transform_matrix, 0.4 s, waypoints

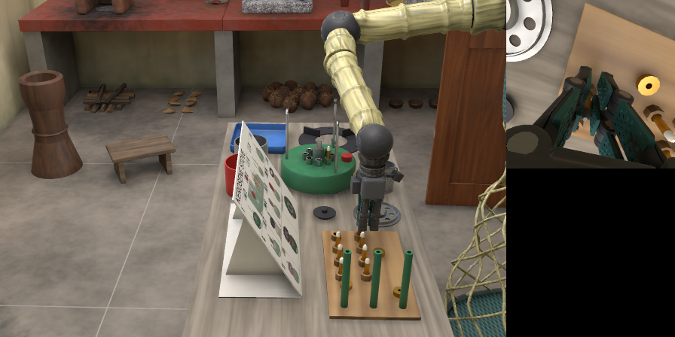R 631 123 61, 0 -1 -100, 18 98 -1, 11. Camera 1159 1412 943, -16 -87 -47, -98 19 -2
matrix: -0.985 0.175 0.003 0.631 0.175 0.985 -0.006 0.123 -0.004 -0.005 -1.000 0.061; gripper: 0.011

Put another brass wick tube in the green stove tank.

matrix: -0.983 0.183 0.003 0.605 0.183 0.983 -0.007 0.088 -0.005 -0.006 -1.000 0.098; gripper: 0.000
